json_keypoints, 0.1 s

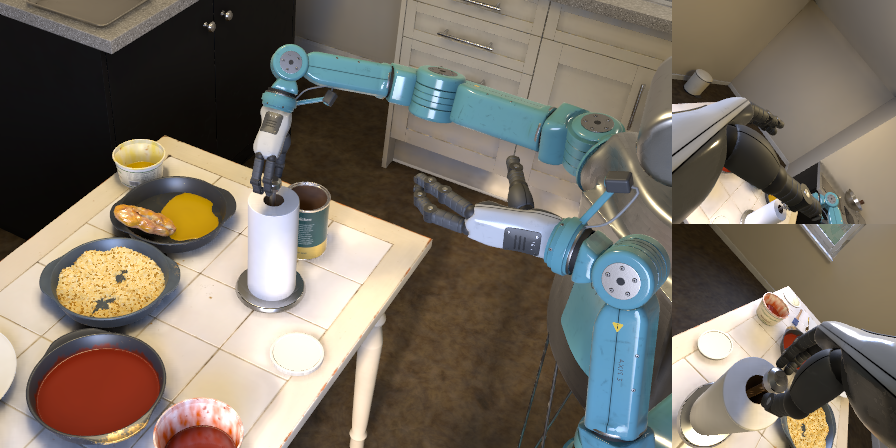R 576 -473 1033, 0 1 -100, 60 80 1, 38, tips 15 20 124, 21 73 125, 5 73 126. L 470 64 1426, 0 -100 0, -99 0 12, 96, tips 15 12 123, 21 -106 124, 4 -106 125. Camera 900 816 2040, -26 -73 -64, -96 28 6
{"right": {"points": [575.3, -474.5, 1153.1, 557.8, -496.7, 1032.9, 593.2, -450.2, 1033.4], "thumb": [15.3, 19.9, 123.9], "index": [20.8, 73.2, 125.3], "middle": [4.5, 73.4, 125.7]}, "left": {"points": [469.6, 183.8, 1425.8, 412.2, 63.8, 1432.7, 527.3, 63.9, 1418.3], "thumb": [15.1, 11.9, 123.1], "index": [21.2, -105.6, 124.3], "middle": [4.1, -106.1, 125.3]}}

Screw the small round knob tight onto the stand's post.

{"right": {"points": [575.6, -474.4, 1153.0, 557.5, -497.5, 1033.1, 592.7, -450.7, 1033.0], "thumb": [15.2, 19.9, 123.9], "middle": [4.6, 73.5, 125.7]}, "left": {"points": [469.0, 183.6, 1426.1, 411.4, 63.6, 1433.1, 526.6, 63.6, 1418.7]}}
